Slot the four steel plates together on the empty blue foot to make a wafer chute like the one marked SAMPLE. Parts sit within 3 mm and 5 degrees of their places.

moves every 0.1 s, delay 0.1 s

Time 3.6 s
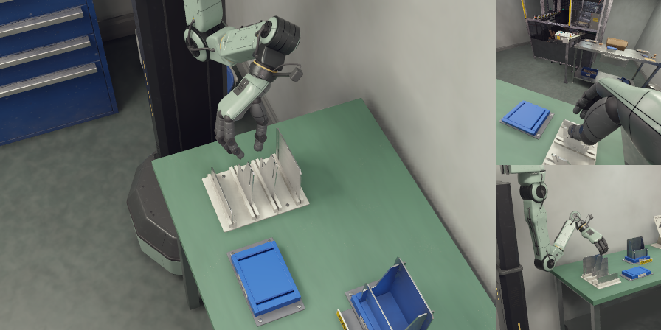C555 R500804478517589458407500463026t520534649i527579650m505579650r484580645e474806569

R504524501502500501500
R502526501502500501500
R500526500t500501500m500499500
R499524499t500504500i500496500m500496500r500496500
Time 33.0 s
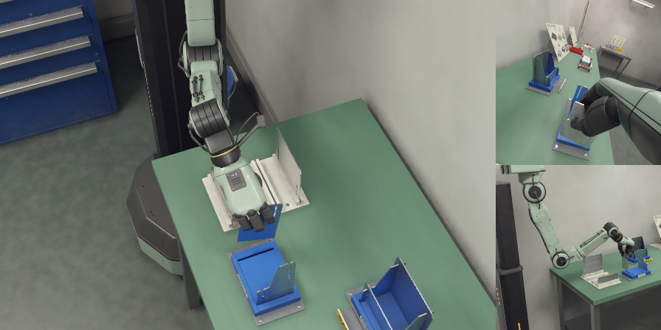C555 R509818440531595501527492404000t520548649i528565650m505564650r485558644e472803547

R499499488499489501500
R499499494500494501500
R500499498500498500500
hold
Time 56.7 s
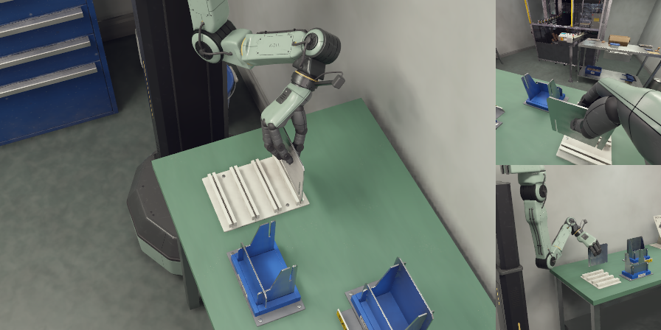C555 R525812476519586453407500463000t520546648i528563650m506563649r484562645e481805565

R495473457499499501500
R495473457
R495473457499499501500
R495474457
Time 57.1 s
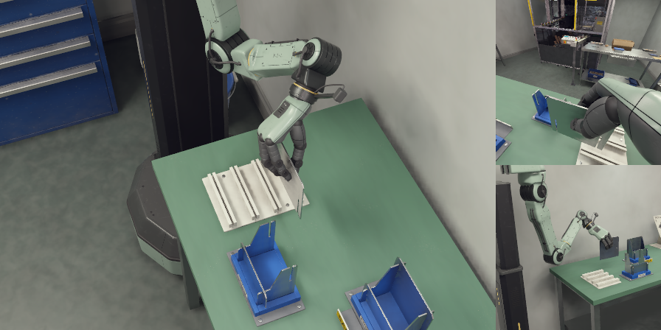C555 R522801457518586453408498461000t520546648i528563650m506563649r484562645e490802552

R495475456499499501500
R495476456
R495481455499499501500
R495486455
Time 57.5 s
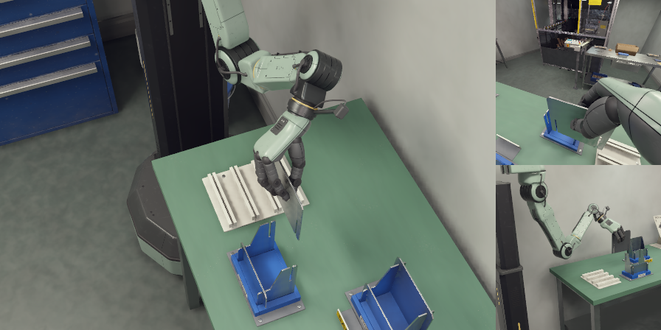C555 R520792437518587453408497460000t520546648i528563650m506563649r484562645e496795537

R495492460500499501500
R496496467
R498497477
R499497487
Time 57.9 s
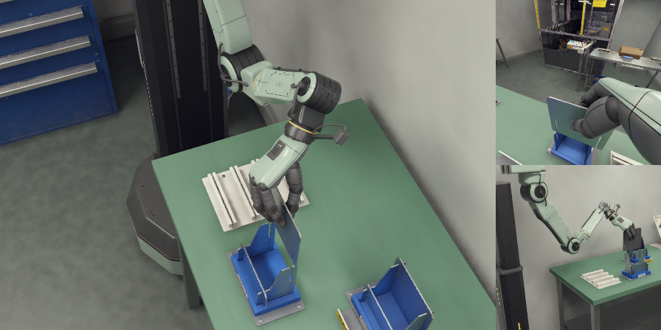C555 R518791422517587454409497459000t520546648i528563650m506563649r484562645e497790527

hold
R500498500499500500500
hold
hold
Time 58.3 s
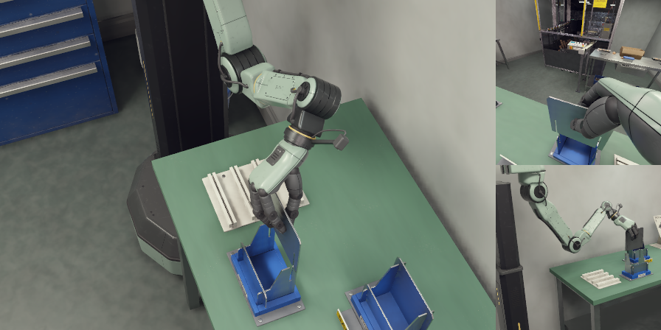C555 R518790421517587453409496459000t520546648i528563650m506563649r484562645e497790526

hold
R501502500
R502505500500501501500t503519493m500497499
R501507500
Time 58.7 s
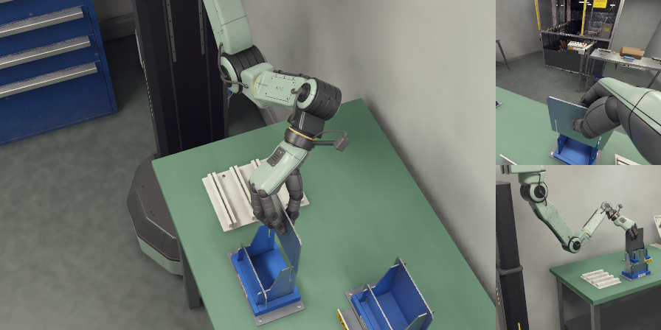C555 R518792421517587453409496460000t520546648i528563650m506563649r484562645e497790527

R500506500
R499506501
R499505501
hold
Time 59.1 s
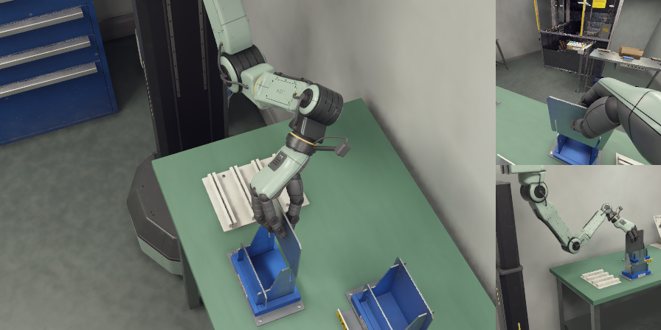C555 R518795420516587453408495460000t520546648i528563650m506563650r484562645e497790528

hold
hold
hold
hold
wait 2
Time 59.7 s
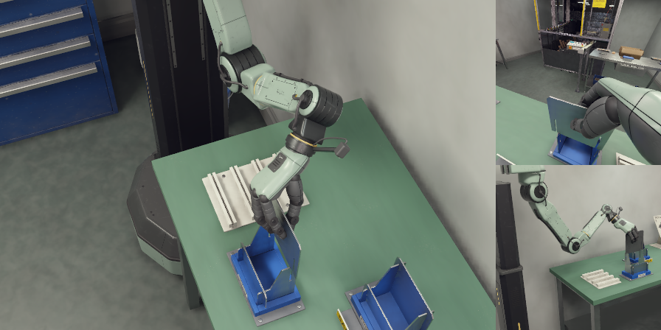C555 R518795420516587453408495460000t520546648i528563650m506563650r484562645e497790528

R500498501
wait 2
R499503502
R499510503
R499516503500500501500
R499519504
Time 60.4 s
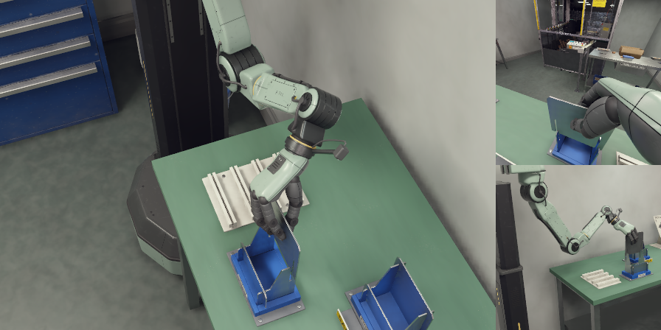C555 R518800421515587453408495460000t520546648i528563650m506563650r484562645e496792530

R499519504501500501500
R499518504
R499513502
R499510501
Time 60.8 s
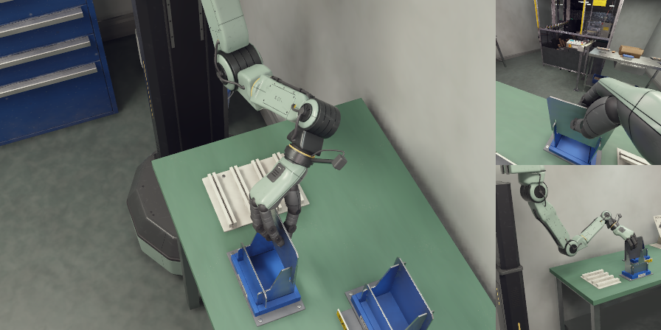C555 R518808422514588454408494460000t520546648i528563650m506563650r484562645e495793532

R500507501500501500500
R500506501
hold
hold
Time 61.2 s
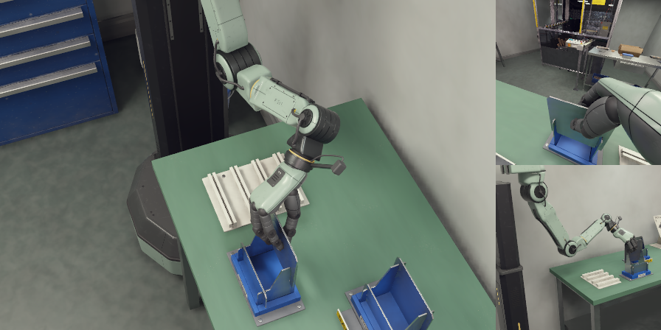C555 R518812422514588454408494461000t520546648i528563650m506563650r484562645e494794533

hold
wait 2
R499503502499499500500
R499509503498499500500
R499513503
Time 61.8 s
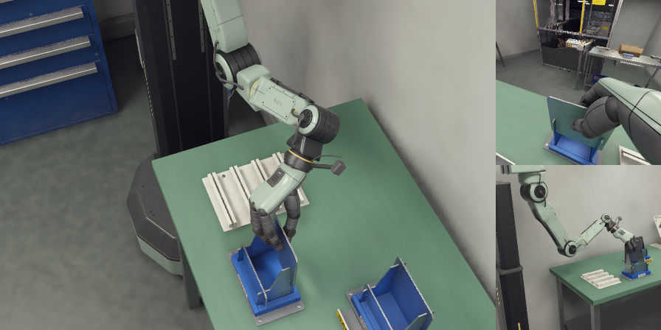C555 R517813423514587453409494460000t520546648i528563650m506563650r484562645e493795535

R499515501499500499500
R499517501
R499516501
R500514501
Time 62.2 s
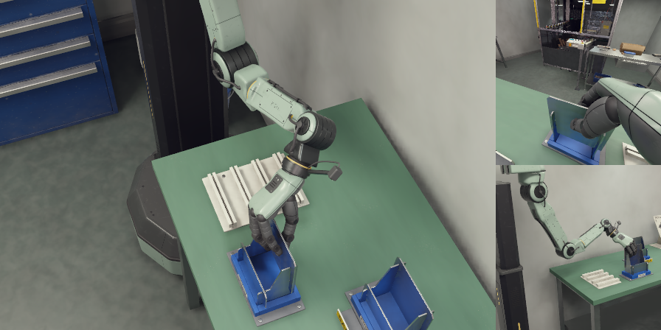C555 R517819423515587452408494460000t520546648i528563650m506563650r484562645e492796537

R500512501
R499508501
R499506500t503514495i499493497
R500502500t501505498i500497499m500499499r500499500
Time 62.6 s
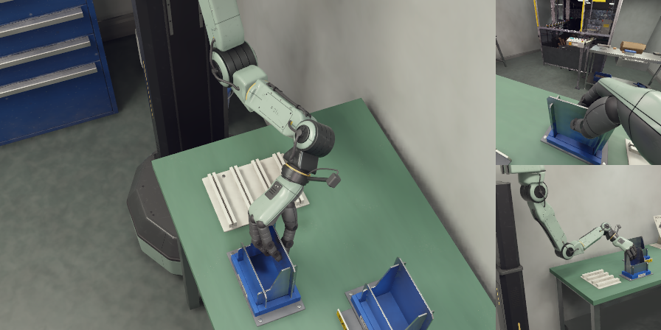C555 R517826423515587452408494460000t520546648i528563650m506563650r484562645e491797538

Rt500499500i500501500m500501500r500501500
hold
Rt500499500i500501500m500501500r500502500
Ri500501500m500502500r500502500
Rt500497500i500503500m500503500r500504500
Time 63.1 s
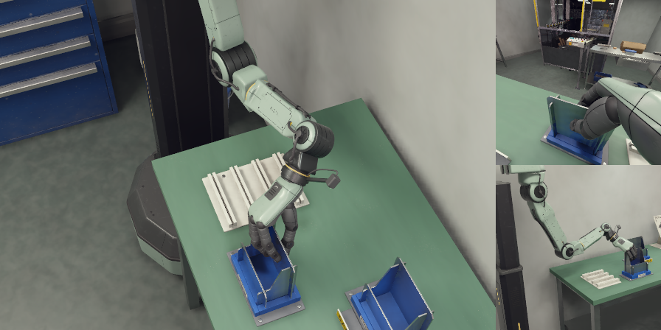C555 R517826423515587452408494460002t520544648i528565650m506565650r484564645e491797538

Rt500493500i500509500m500509500r500509500
Rr500510500
Rt499496500m500506500
Rt499500500
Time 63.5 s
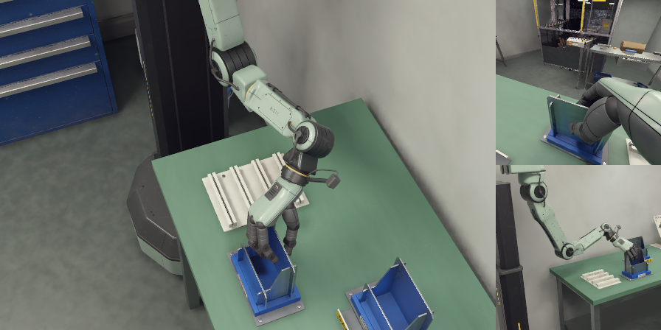C555 R517826423515587452408494460017t520537648i528574650m506573650r484574645e491797538

hold
hold
Ri499500500
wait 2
R500494500t500496500i500503500m500504500r500503500
R500487500t500495500i500505500m500505500r500505500
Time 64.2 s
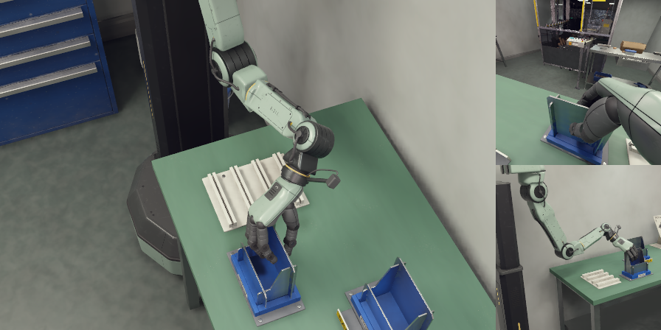C555 R517825423515587452408494460018t519538648i527575650m506575650r484575645e491797538

R500477500
R500469501i500502500
R500463502
R499463505t500499500i500501500m500501500r500501500
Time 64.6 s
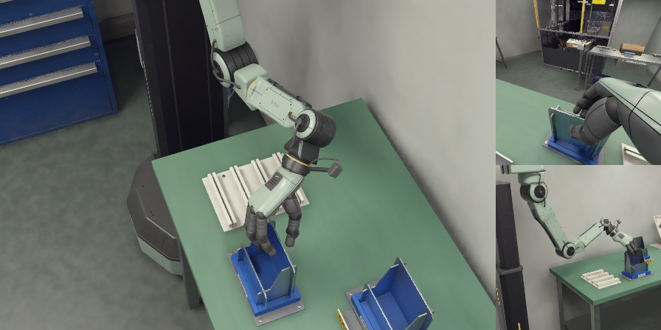C555 R517815423515586452408494460026t519534648i527579650m506579650r484580645e492796537

R496467513t500495500i500504500m500505500r500504500
R493472522t500492500i500508500m500508500r500508500
R493478524t500489500i500510500m500510500r500510500
R494483522t500490500i500510500m500510500r500510500
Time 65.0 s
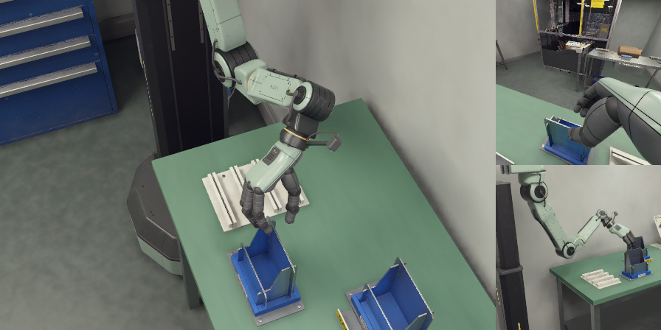C555 R515799432515586452408494460041t519526648i527586650m505586650r484587645e493796538

R495489515
R497494509
hold
hold
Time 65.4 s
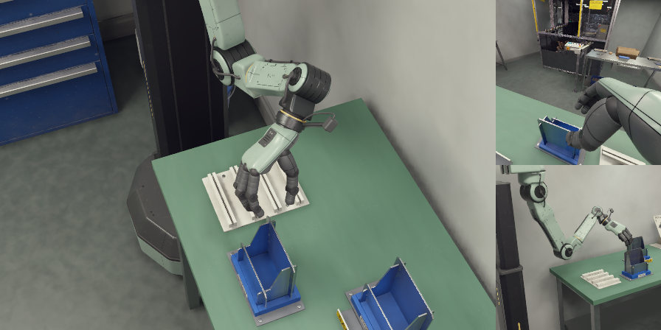C555 R513796436515587452408494460054t519520648i527593650m505593650r484593645e492797540

R500500500
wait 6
R500500499
hold
R500500500
hold
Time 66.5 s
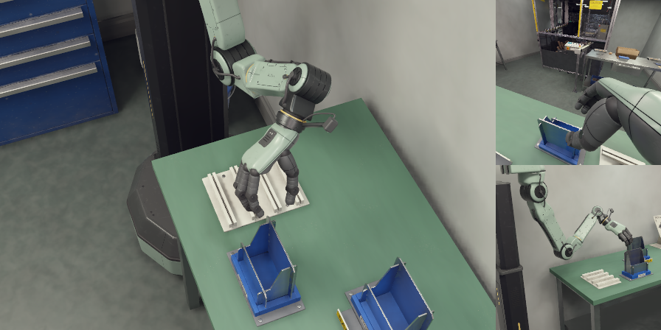C555 R513796436515587452408494460054t519520648i527593650m505593650r484593645e492797540

hold
hold
hold
hold
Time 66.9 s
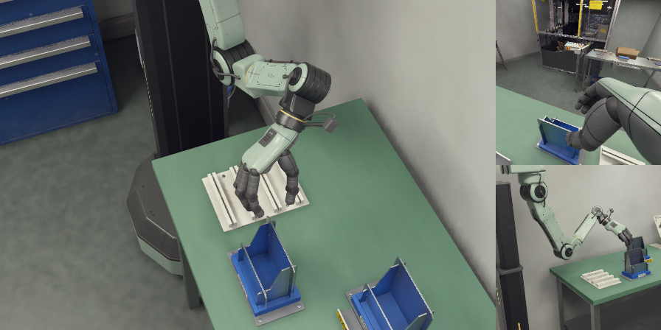C555 R513796436515587452408494460054t519520648i527593650m505593650r484593645e492797540

hold
hold
hold
hold
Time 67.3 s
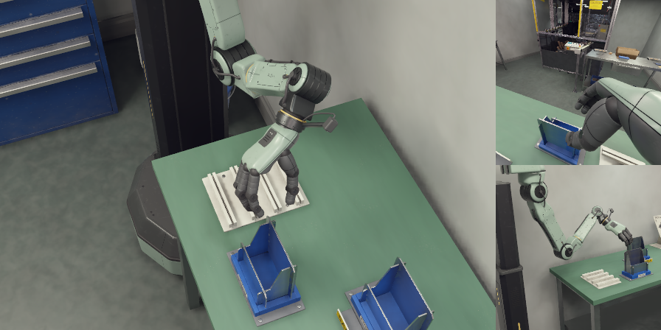C555 R514796436515587452408494460054t519520648i527593650m505593650r484593645e492797540

done
